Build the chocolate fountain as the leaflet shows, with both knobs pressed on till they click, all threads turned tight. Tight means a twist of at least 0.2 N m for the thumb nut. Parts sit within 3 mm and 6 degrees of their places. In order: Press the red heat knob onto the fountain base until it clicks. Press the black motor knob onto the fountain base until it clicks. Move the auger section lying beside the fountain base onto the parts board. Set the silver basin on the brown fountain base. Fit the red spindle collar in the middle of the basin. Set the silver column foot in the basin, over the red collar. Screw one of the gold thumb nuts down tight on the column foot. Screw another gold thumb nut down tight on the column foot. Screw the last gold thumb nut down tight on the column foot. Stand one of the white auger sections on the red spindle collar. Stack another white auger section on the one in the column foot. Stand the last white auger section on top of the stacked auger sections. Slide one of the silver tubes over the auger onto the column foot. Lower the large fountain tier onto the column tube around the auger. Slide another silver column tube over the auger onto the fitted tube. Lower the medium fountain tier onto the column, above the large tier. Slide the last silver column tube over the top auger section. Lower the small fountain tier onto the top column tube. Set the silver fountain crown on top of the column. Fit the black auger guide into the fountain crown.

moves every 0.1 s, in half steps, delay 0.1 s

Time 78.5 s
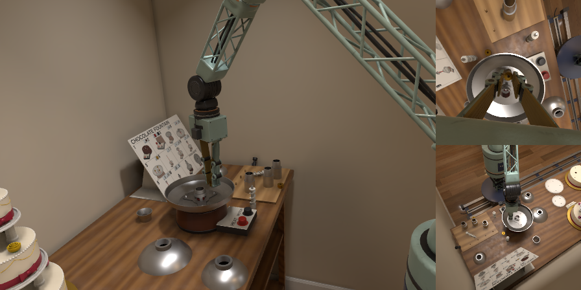C519 R484629528500600500563500422025e540456474

R500506500
R500502500
hold
hold
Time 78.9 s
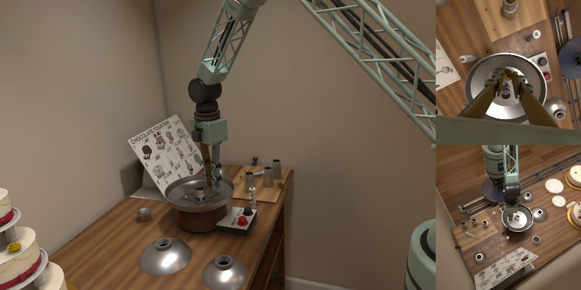C519 R484630528500600500563500422025e540457474

R500506500
R500510502
R500512502
R500510500
R500508500
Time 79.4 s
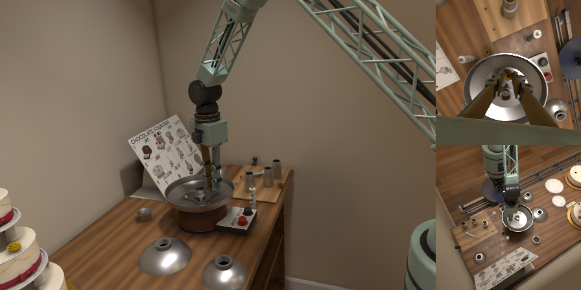C519 R484632528500600500563500422025e539458475

R500508500500506500500
R500504500500534500500
R500500500500564500500
R500500500500578500500
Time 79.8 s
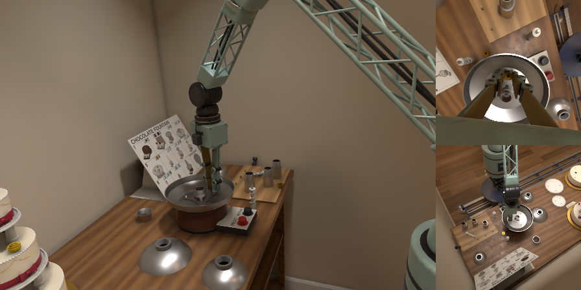C519 R484634528500600500555500416025e539458475

R500500500500580500500
R500500500500582500500
R500500500500582500500
R502500500498580500500
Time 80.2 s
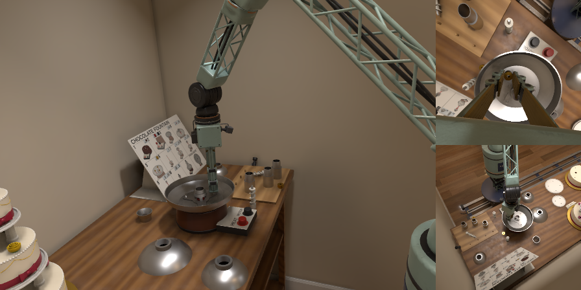C519 R484634528500600500499500400025e539458475

R502500500500580500500
R502500500500582500500
R502500498500582500500
R502500498498582500500
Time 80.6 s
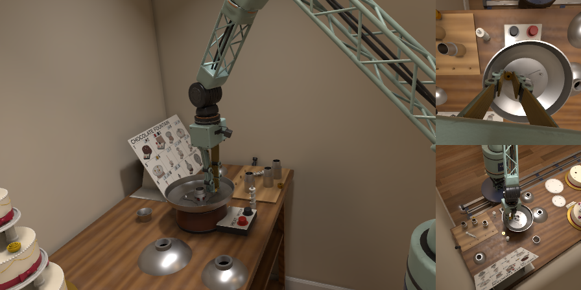C519 R484634528500600500437500422025e539458475

R502500498500582500500
R502500500498582500500
R502500498498582500500
R502500498498582500500
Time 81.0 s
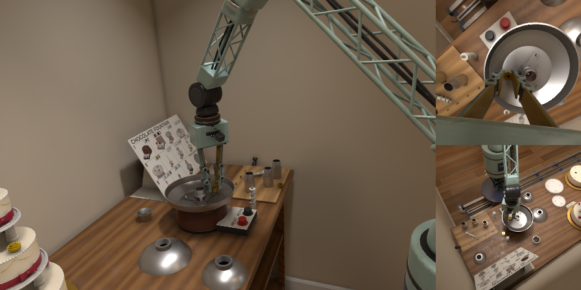C519 R484634528500600501406500465025e539458475

R502500498500582500500
R502500498500582500500
R500500498498580500500
R500500498498580500500
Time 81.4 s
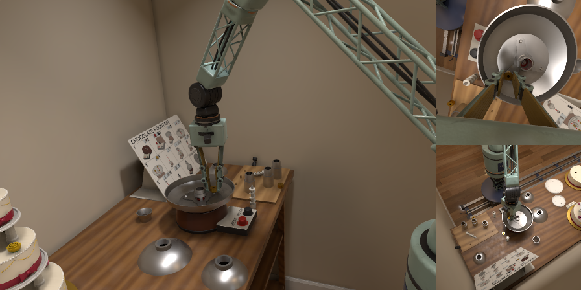C519 R484634528500600501403500524025e539458475

R500500498498582500500
R500500498500582500500
R500500498500582500500
R500500498500582500500
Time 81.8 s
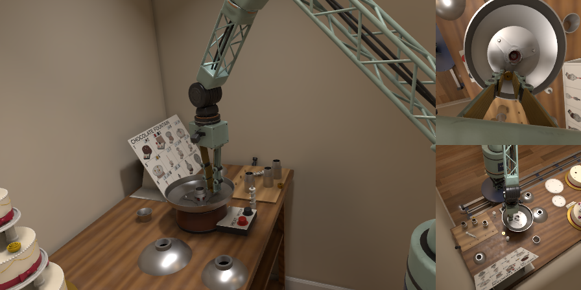C519 R484634528500600500433500575025e539459475

R500500498498582500500
R500500498498584500500
R500500498500586500500
R500500498500586500500
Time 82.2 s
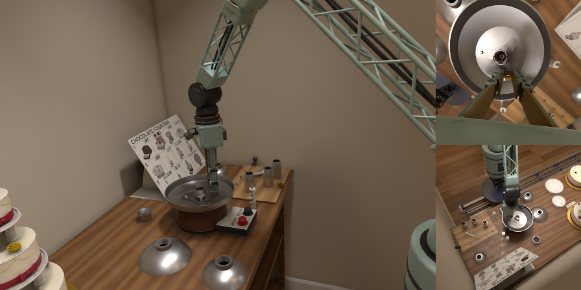C519 R484634528500600500488500599025e539459475

R500500498500584500500
R500500498500562500500
R500500498500530500500
hold
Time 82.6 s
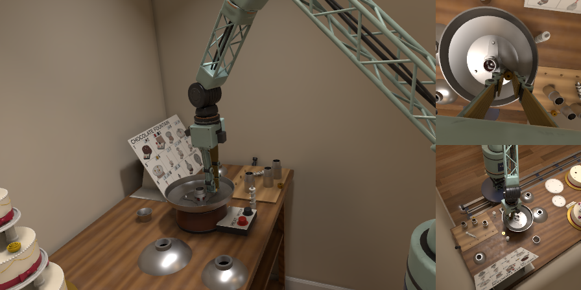C519 R484634528500600500546500589025e538459475

hold
R500500500
hold
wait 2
R500500500500500500510
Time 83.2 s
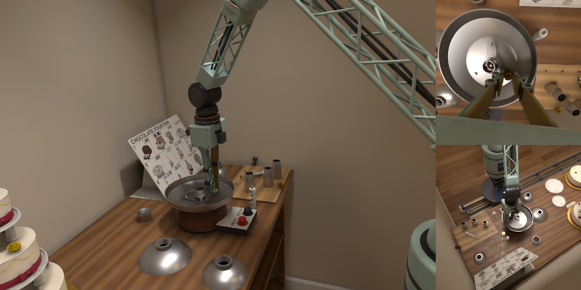C519 R484634528500600500547500588025e538459475

R500500500500500500506
hold
hold
R500500500500498500500
R500500500500472500500
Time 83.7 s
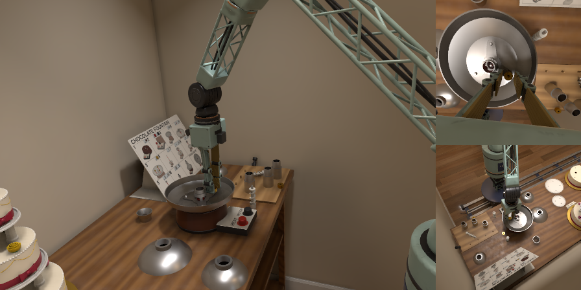C519 R484634528500600500547500588035e538459475

R500500498500444500500
R498500498500428500500
R498500500500424500500
R500500500500420500500
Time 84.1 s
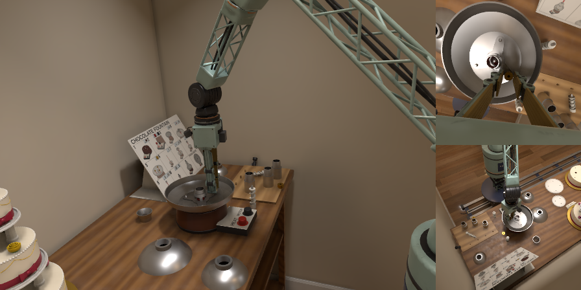C519 R484634528500600500508500600031e538459475

R502500500500418500500
R500500500500418500500
R500500500500418500500
R500500500500418500500
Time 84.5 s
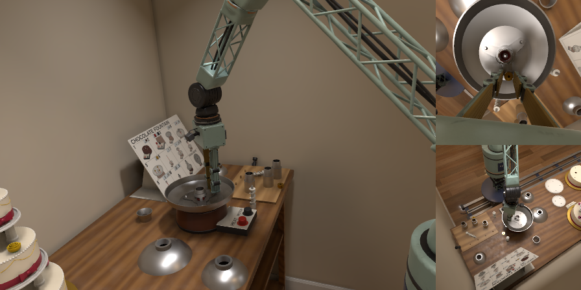C519 R484634528500600500450500587031e538459475

R500500500500418500500
R500500500500418500500
R500500500500418500500
R500500500500418500500
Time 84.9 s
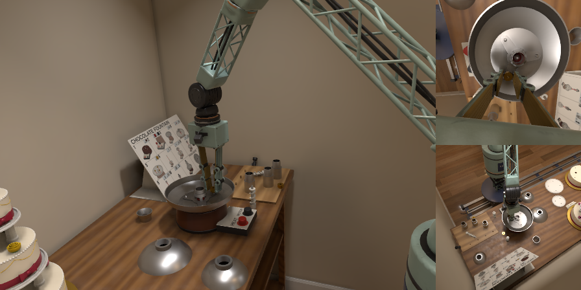C519 R484634528500600500413500550031e538459475

R500500500500418500500
R500500500500418500500
R500500500500418500500
R500500500500418500500
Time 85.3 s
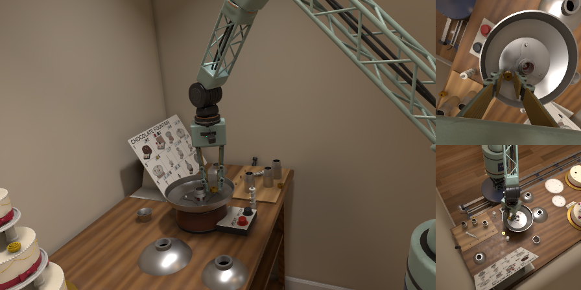C519 R484634528499600500401499484031e539459475

R500500500500418500500
R500500500500418500500
R500500500500418500500
R502500500500418500500
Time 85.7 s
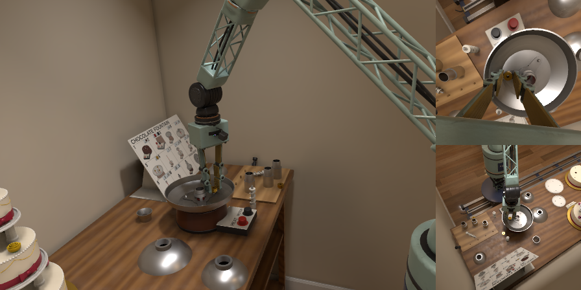C519 R484634528499600500423499436031e539459475

R500500500502418500500
R500500500502418500500
R500500500500418500500
R500500502500418500500
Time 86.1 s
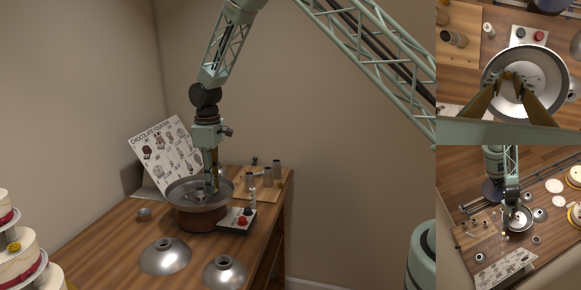C519 R484634528500600500480500402031e539459475

R500500500500418500500
R500500500500418500500
R500500500500418500500
R500500500500418500500
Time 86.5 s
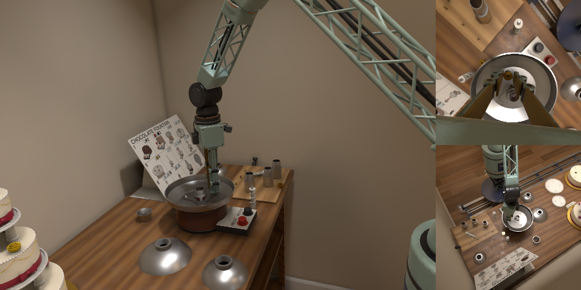C519 R484634528500600500540500408031e539459475

R500498500500418500500
R500500500500420500500
R500500500500420500500
R500500500500418500500
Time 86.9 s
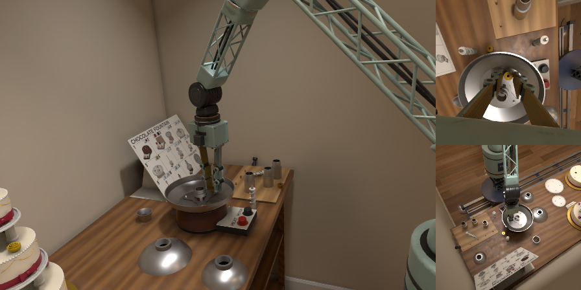C519 R484634528500600500585500447031e539459475

R500500500502418500500
R500500500500418500500
R500500500500418500500
R500500502500418500500
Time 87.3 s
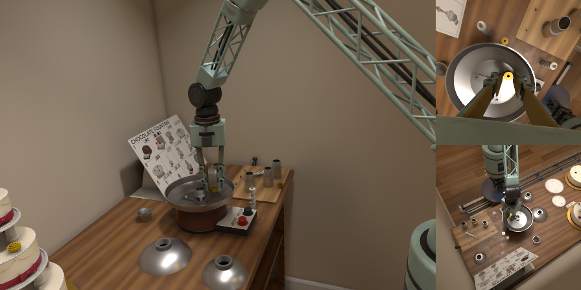C519 R484634528500600500600500504031e538459475

R500500500500420500500
R500500500500444500500
hold
hold
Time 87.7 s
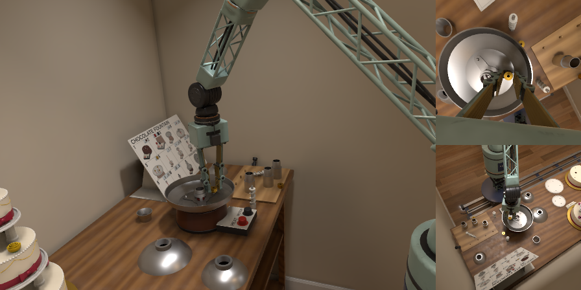C519 R484634528500600500588500548031e538459475

R500500500500500500483
hold
hold
hold
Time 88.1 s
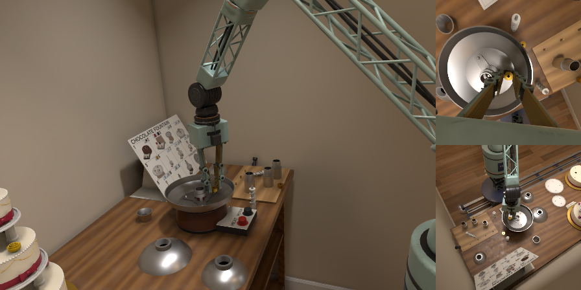C519 R484634528500600500587500550026e538459475

R500500500500502500500
R500500500500510500500
R500500500500520500500
R500500500500526500500
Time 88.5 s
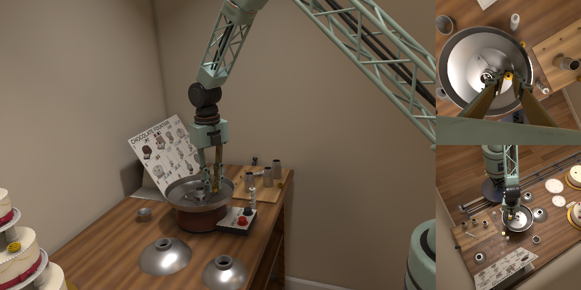C519 R484634528500600500589500546025e538459475

R500500500500528500500
R500500500500528500500
R500500500500528500500
R500500500500528500500
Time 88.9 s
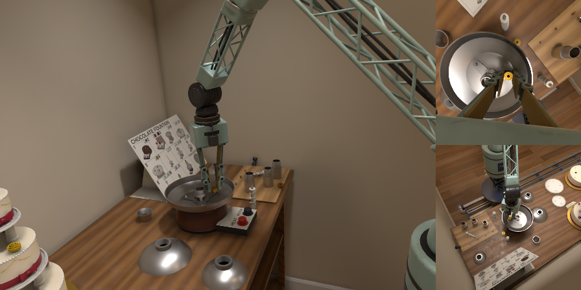C519 R484634528500600500596500529025e538459475

R500500500500530500500
R500500500500546500500
R500500500500566500500
R500500500500578500500
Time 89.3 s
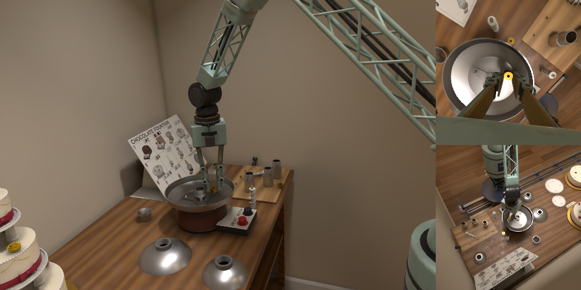C519 R484634528500600500600500497025e538459475

R500500500500582500500
R500500500500584500500
R500500500500582500500
R500500500500582500500
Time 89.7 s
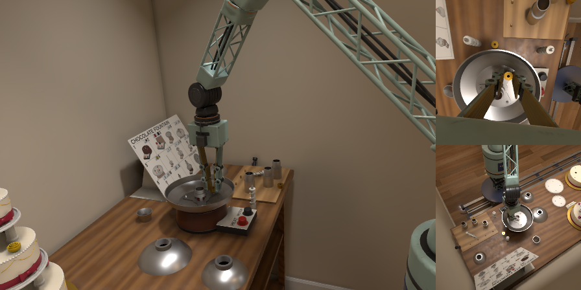C519 R484634528500600500581500441025e538459475

R500500500500582500500
R500500500500566500500
R502500500500544500500
R502500500500530500500
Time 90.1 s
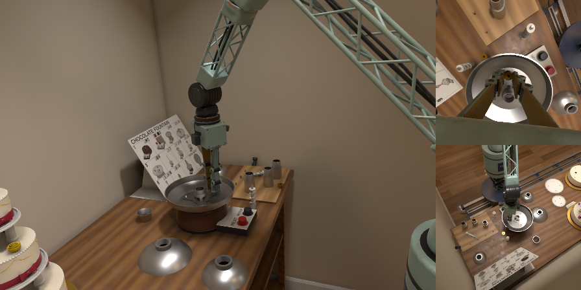C519 R484634528500600500541500409025e539459475

R502500500500528500500
R502500500500528500500
R502500500500528500500
R502500498500526500500
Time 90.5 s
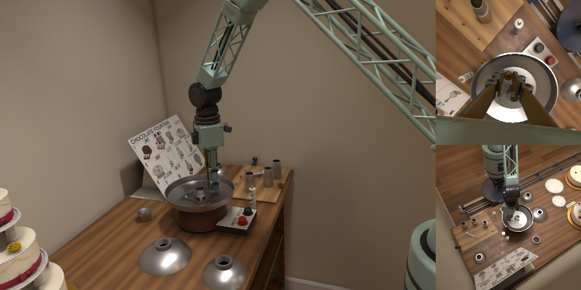C519 R484634528500600500523500403025e539459476

R502500498500526500500
R502500498500544500500
R502500500500566500500
R502500500500574500500
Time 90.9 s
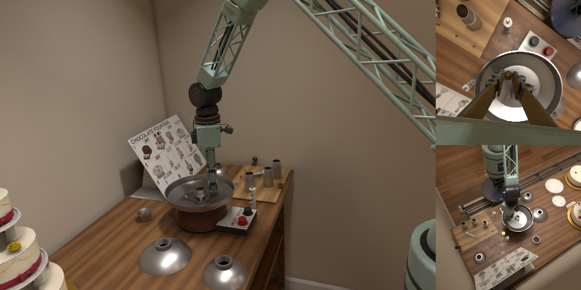C519 R484634528500600500499500400025e539459475

R502500498500560500500
R502500498500540500500
R502500498500528500500
R502500498500526500500
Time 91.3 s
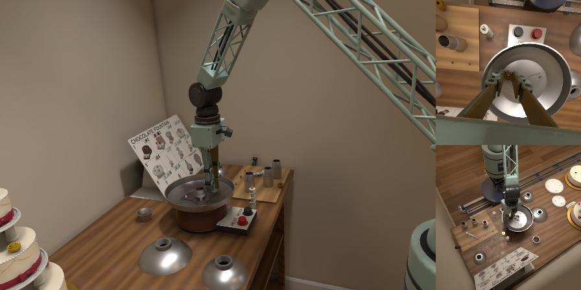C519 R484634528499600500455500411025e539459475

R502500498500528500500
R502500498500528500500
R502500498500526498500
R502500498500530498500
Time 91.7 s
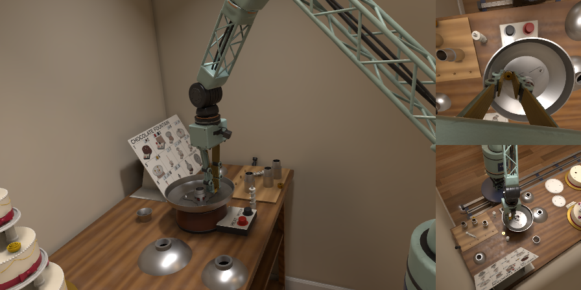C519 R484634528499600500439500421025e539459475

R502500498500550500500
R502500498500570500500
R502500498498580500500
R500500498498582500500
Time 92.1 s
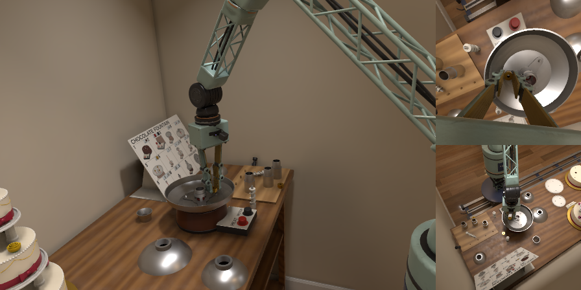C519 R484634528500600501415500447025e539459475

R500500498498582500500
R500500498498568500500
R500500498498546500500
R500500498500532500500
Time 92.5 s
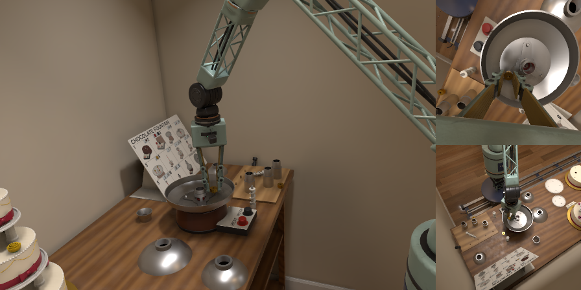C519 R484634528500600500400500505025e539459476

R500500498500528500500
R500500498498528500500
R500500498498526500500
R500500498500526500500
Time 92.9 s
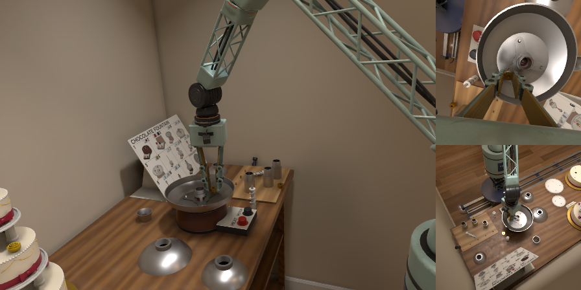C519 R484634528500600500403500523025e539459475

R500500498500528500500
R500500498498542500500
R500500498498562500500
R500500498500576500500
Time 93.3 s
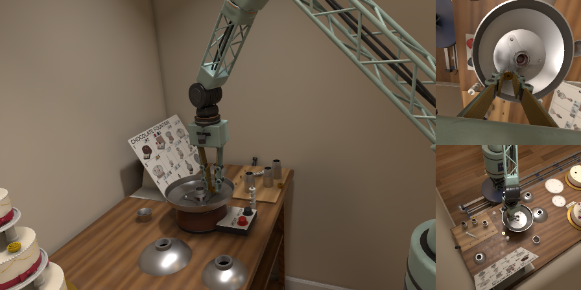C519 R484634528500600500411500546025e539459476

R500500498500582500500
R500500498500582500500
R500500498500582500500
R500500498498582500500
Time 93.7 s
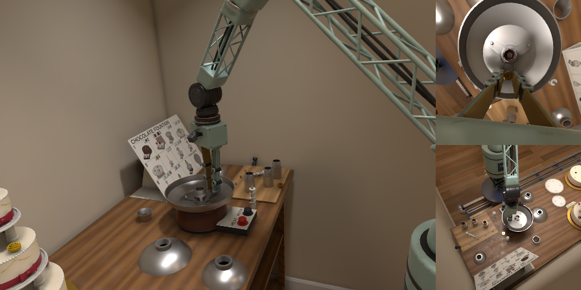C519 R484634528500600500451500587025e538459475

R500500498498582502500
R498500498500582500500
R498500498500582500500
R498500498500580500500
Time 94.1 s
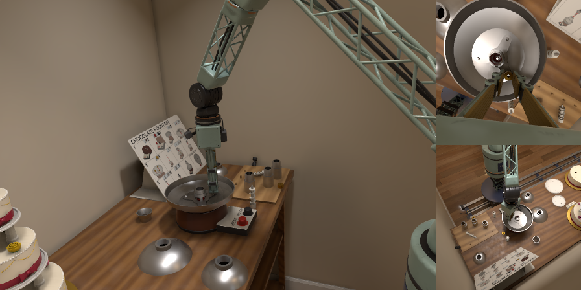C519 R484634528500600500517500599025e538459475

R500500498500554502500
R498500500500522500500
hold
hold
